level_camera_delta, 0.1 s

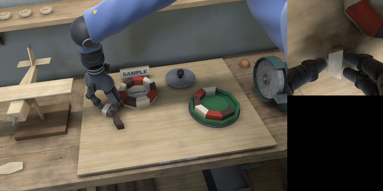R -204 676 659, 0 100 1, 93 0 -36, 29, tips 0 -26 176, 15 25 178, -15 25 178. Base. Camera 737, -5 69 72, 100 8 0

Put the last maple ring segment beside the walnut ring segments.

R501503500500500500492t500505500i500496500m500495500 B500500500
